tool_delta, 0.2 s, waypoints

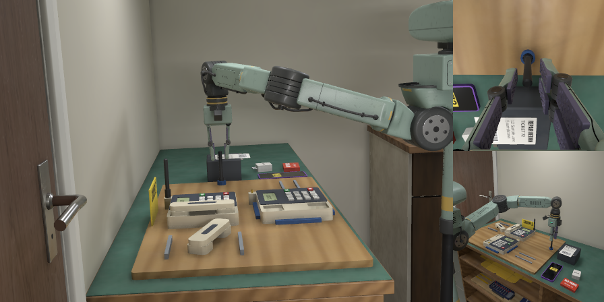R -36 324 1734, 0 100 0, -100 0 -2, 28. Base. Camera 436, -1 18 98, 100 5 0

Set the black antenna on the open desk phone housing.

R501500501500500500472
